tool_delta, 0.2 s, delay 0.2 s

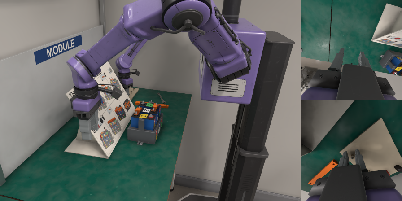R -135 604 1281, 0 100 0, -72 0 70, 23. L -177 422 640, 0 100 0, 18 0 98, 46. Base. Camera 1435, 1 44 90, 100 -3 0

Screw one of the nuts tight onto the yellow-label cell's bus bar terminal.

R500500500500500500479 L500500500 B500500500
